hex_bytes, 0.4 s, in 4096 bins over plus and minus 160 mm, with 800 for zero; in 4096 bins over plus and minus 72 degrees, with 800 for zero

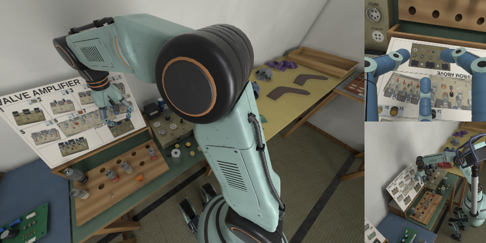R -261 374 339, 0 100 0, -98 0 -19, 50, tips 0 -33 146, 28 16 146, -28 17 146. Base. Camera 629, 0 77 64, 100 0 0

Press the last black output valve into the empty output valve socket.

A7EBEF85780E7FB872A67800800800800800800800800800800800800
